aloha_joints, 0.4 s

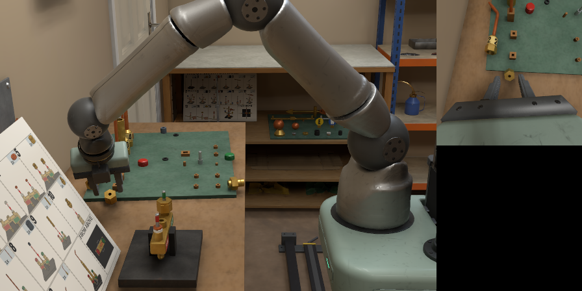R joints -21 38 -19 95 -25 52 100, 593 -37 47, 4 -51 -86, -98 -20 7, 40. Torso joints 477. Base. Camera 291 1065 549, 5 -94 -35, -100 -5 -2
[-0.375, 0.660, -0.324, 1.663, -0.438, 0.916, 1.748, 0.36, 0.477, 0.000, 0.000, 0.000]

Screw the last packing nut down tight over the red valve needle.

[-0.370, 0.660, -0.327, 1.672, -0.429, 0.896, 1.763, 0.36, 0.477, 0.000, 0.000, 0.000]
